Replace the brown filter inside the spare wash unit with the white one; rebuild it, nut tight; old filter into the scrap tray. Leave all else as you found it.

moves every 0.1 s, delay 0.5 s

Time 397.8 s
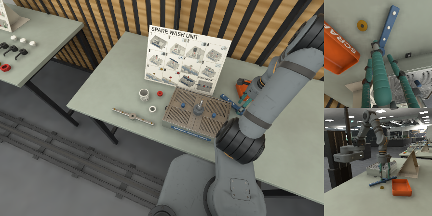C560 R607673352500600501518501402066e583551322

R448486492499488500500
R447490492499487501500
R447493492499487501500
R447497493499487501500
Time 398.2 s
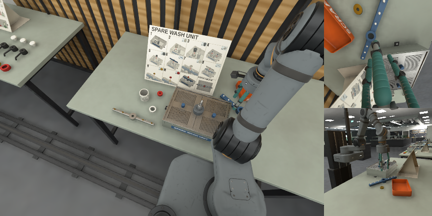C560 R588658349500600501533501406066e568542312

R449503493499488501500
R458511494499490501500
R473520496500494501500
R487525498500497501500
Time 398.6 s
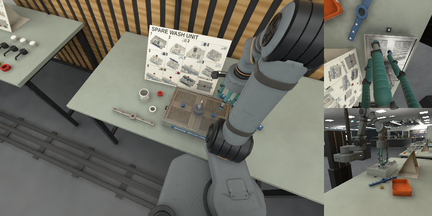C560 R568653346501600501548500412066e553538304

R496526500
R500519500
R500508500
hold
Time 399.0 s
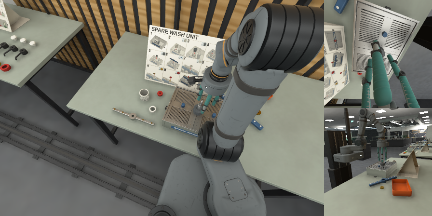C560 R548657343501600500562500422066e544539305

hold
hold
R500500500500500500460
R500500500500500500460
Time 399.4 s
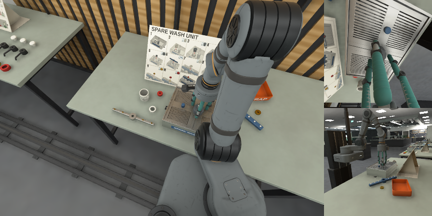C560 R547666343500600499563499422066e544541312

R500500500500500500460
R500500500500500500460
R500500500500500500460
R501500501500500500490
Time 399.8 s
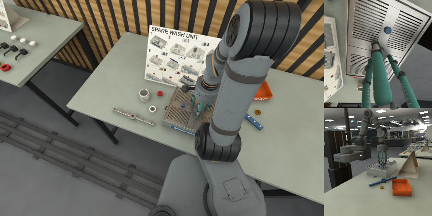C560 R547665343500600500563500422066e544541312

R501500501500500500490
R501500501500500500490
R501493501
R501482501
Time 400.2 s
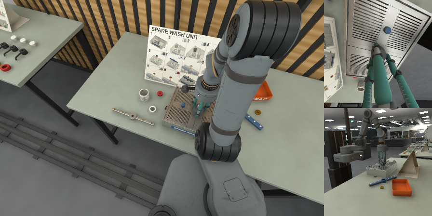C560 R547665343500600500563500422047e544541312

R501470501
R501460501
R501456501
R501456501
